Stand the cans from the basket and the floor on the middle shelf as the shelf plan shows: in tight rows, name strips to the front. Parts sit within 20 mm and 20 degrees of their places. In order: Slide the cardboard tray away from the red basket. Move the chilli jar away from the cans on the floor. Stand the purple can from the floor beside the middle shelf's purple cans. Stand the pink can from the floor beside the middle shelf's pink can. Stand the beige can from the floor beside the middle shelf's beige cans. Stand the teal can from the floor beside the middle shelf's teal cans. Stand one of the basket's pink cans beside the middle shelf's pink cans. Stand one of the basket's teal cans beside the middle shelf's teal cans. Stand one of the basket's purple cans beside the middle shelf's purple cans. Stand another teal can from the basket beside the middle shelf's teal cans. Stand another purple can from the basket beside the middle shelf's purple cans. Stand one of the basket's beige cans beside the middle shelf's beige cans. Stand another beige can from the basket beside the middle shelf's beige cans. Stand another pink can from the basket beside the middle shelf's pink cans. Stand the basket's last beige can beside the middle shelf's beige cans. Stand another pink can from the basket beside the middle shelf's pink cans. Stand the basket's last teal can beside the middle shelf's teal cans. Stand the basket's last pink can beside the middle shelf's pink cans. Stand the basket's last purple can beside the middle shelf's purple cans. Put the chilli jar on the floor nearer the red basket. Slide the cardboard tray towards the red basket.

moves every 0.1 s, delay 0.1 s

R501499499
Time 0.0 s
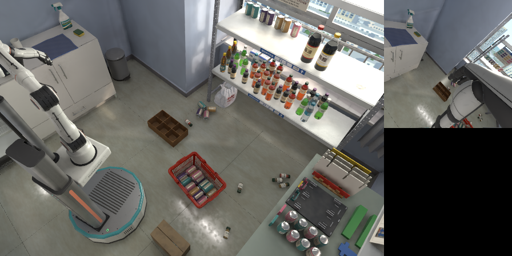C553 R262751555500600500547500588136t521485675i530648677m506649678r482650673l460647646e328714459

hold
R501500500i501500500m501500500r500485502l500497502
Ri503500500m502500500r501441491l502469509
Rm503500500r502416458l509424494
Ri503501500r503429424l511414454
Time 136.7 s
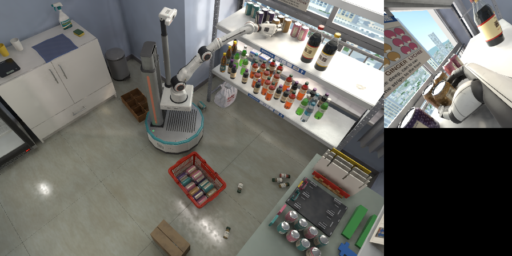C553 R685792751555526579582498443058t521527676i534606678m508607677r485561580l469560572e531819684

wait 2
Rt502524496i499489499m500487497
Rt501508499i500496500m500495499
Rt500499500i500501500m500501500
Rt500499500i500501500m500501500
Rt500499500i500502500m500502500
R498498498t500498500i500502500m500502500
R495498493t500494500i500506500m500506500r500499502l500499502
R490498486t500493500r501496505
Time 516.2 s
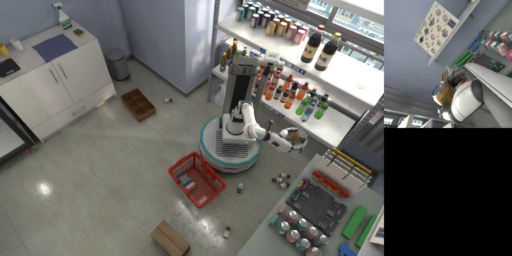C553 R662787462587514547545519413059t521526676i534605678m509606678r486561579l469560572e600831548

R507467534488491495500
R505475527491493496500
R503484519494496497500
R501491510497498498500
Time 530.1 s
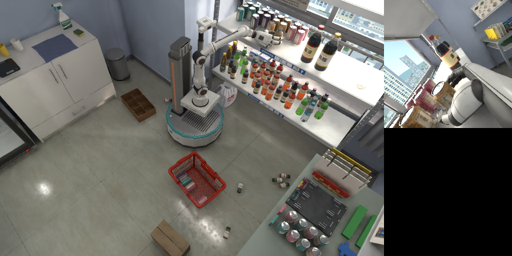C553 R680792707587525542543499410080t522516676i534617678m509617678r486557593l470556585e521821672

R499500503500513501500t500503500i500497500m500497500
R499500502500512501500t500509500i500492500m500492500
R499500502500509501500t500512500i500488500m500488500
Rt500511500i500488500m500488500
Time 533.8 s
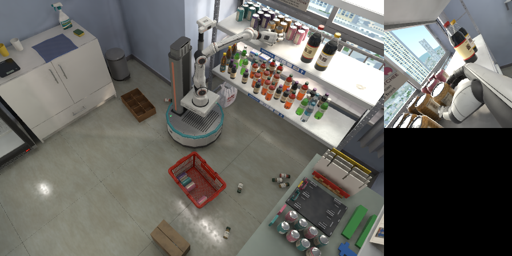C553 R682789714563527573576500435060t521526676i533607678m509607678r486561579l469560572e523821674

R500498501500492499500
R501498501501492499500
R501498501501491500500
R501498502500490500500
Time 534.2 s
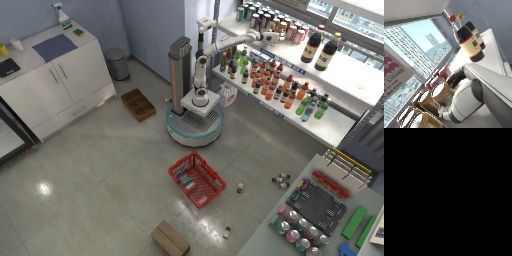C553 R682789716553527581584500445060t521526676i533607678m509607678r486561579l469560572e527821674

R501499502500490499500t504532493m499484496
R502499502501488500500
R502498503501486500500
R503499504501485500500
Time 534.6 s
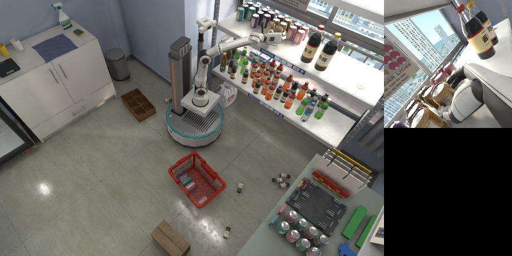C553 R683789718537527589592500461060t521526677i533607678m508607678r486561579l469560572e534821674

R503499504501484499500
R504500504501484499500
R503501504501487500500
R501504503501491500500
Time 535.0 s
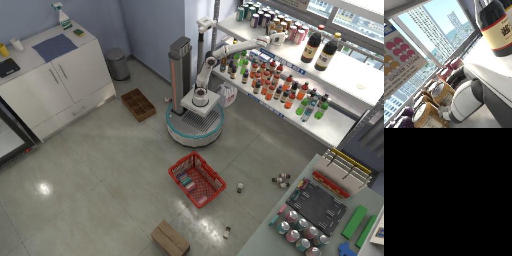C553 R683790720517527595598500483060t521526677i533607678m508607678r486561579l469560572e547823672

R499506503
R499507502
R498505502500499500500
R499504500
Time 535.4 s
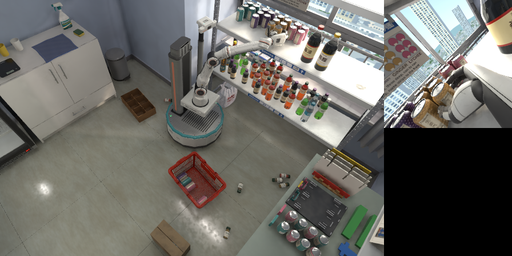C553 R683792722513526596599499487060t522526677i534607678m509607678r486561579l469560572e548823672

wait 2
R500502500t501516498i499492499m500492499
R500500500t499500500i500499500m500499500
R500501500t500499500i500501500m500501500
Rt500499500i500502500m500502500
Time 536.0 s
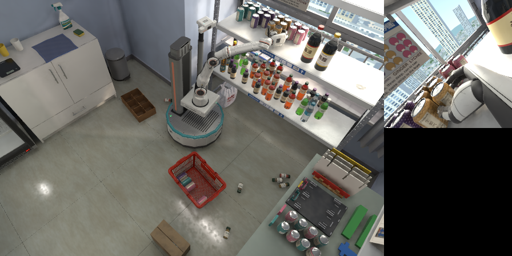C553 R683792722513526596599499487062t522524677i534607678m509608678r486561579l469560572e549824672

R499500500t500499500i500503500m500502500
Rt500498500i500503500m500503500
R499497499t499494500i500505500m500505500r500498505l501497503
R499497498t499495500l500498504
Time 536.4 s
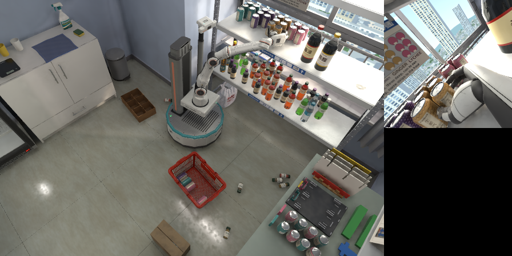C553 R683792722513526596599500487070t522521677i534612678m509612678r486561580l469559573e549824672

R497498491t499497500r500497510l501497508
R496499484r500499506l500500505
R494499480500502499500t500501500r500500505l501500503
R493500482499503499500t500504500i500497500m500497500r500499506l501499505
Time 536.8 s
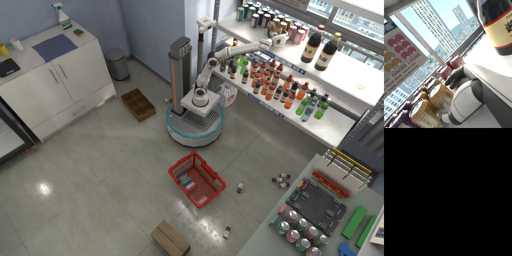C553 R682792716514526596599500486075t522518677i534614678m509614678r486559589l469557580e547823671

R492500487498507500500t500509500i500491500m500492500
R491501493497512501500t500512500i500488500m500488500
R489501498497515501500t500511500i500488500m500488500
R489501501497515501500t500503500i500498500m500498500r500500499
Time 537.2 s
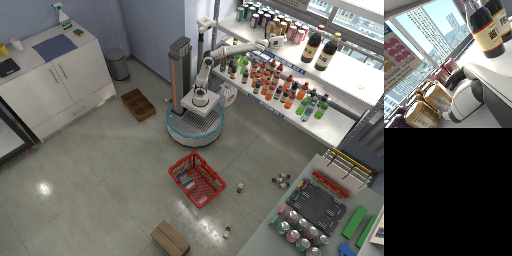C553 R680793712529529591595500470052t522530677i534602678m509603678r486557594l470555585e536821673

R491501502497513501500t500512498i499494499m500495499r500500496l500501497
R493501502497512501500t499502500i500498500m500498500r499500500l501500500
R494501503497511502500t500507499i500495499m500495499r499500500l500500499
R494500504498509502500t501514497i499491499m499491498r500501497l500501498
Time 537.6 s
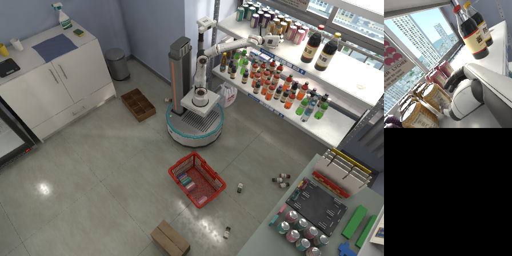C553 R678794713544533583588500453042t521536676i534598678m509599678r486557593l470555584e525821674

R496500504498507501500t500498500i500501500m500501500r500500501l500500501
R497500503498506500500m500503501
R500500504
R502499505500501500500
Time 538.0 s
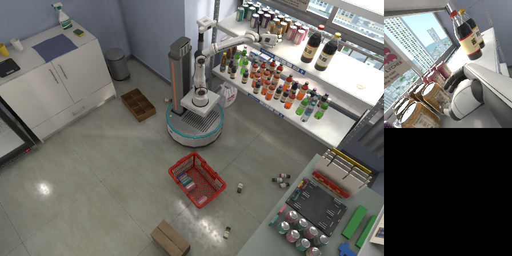C553 R677794714551534579584500445043t521535676i534598678m509599678r486557594l470555585e522821674

R503499505
R502499505
R502500504
R502500504
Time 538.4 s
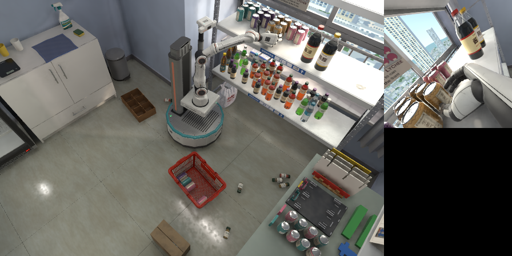C553 R679794716551535578584500445044t521534676i534599678m509599678r486557594l470555585e524821674

R502499504
R502499503
hold
hold
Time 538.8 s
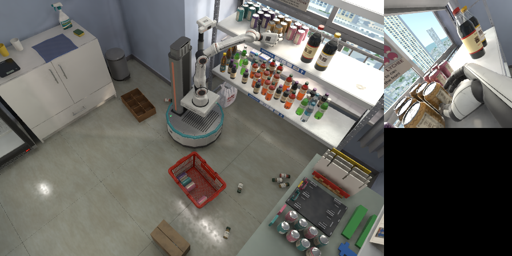C553 R680794718551534579584500445044t521534676i534599678m509599678r486557594l470555585e525821674

hold
R495499494t500496500i500504500m500504500
R491499487t500495500i500505500
R487497480t500496500
R484494476t500499500i500501500
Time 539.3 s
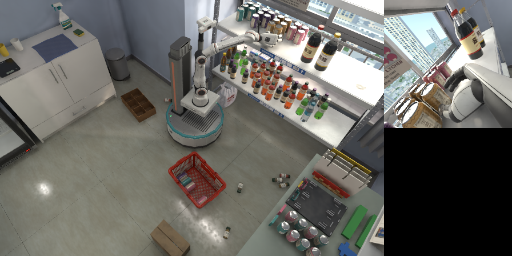C553 R677794713551534579584500445053t521529676i534604678m509603678r486557594l470555585e522821674

R482484473
R480475471
R475472468
R470474467
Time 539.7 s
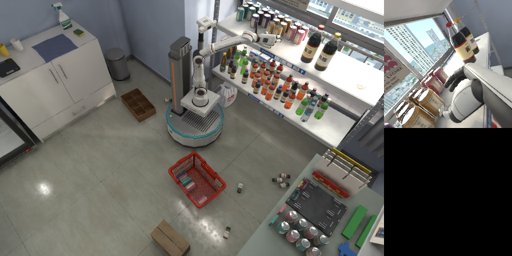C553 R668785701552534579584500445052t521530676i534604678m509603678r486557594l470555585e518821675

R466479465
R464484463t500497500i500503500m500503500
R464489463t500496500i500504500m500504500
R467494466
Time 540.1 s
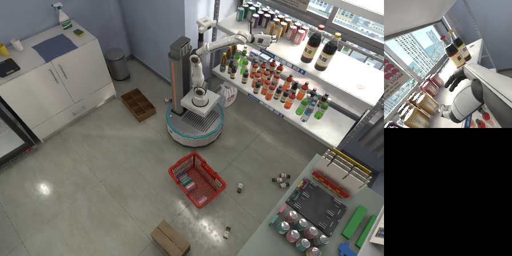C553 R652778685552534578583500445057t521528676i534606678m509605678r486557594l470555585e512822679

R477500473500500501500
R488504481501501502500
R494508484502501504500
R497511483503502505500
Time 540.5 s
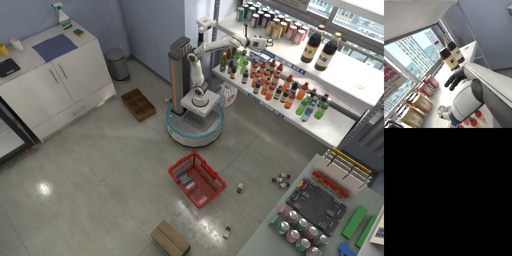C553 R645779676552534578583503444060t521526676i534607678m509607678r486557594l470555585e510822683

R500515481504503505500
R501518480505504505500
R502520479505505506500
R503521480505505507500
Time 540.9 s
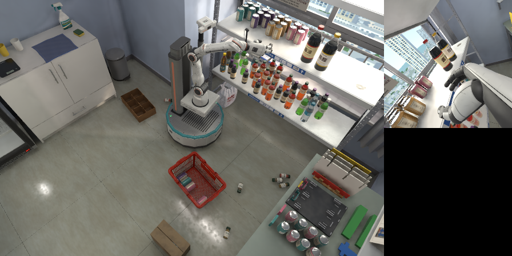C553 R646787667554532577578513439060t521526676i534607678m509607678r486557594l470555585e511823684

R503523479506505508500
R504525479506506508500
R504526479506507508500
R503528479506507508500
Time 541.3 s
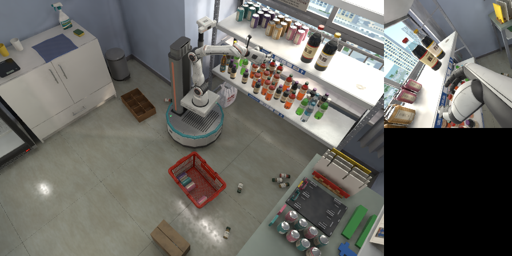C553 R648798658558531576570528435060t521526676i534607678m509607678r486557594l470555585e512822684

R503529479506507508500
R503529479506507508500
R502530479506507508500
R501532479507507509500
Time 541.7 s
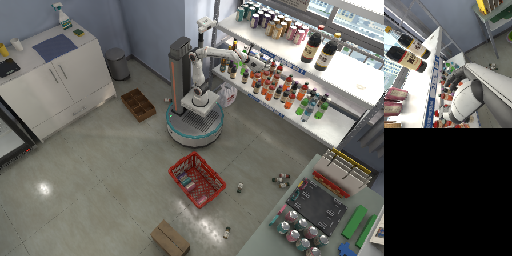C553 R649811648562530572559543431060t521526676i534607678m509607678r486557594l470555585e513822685

R501532481507507509500
R500533481506508509500
R499533481506508509500
R498533481507508509500
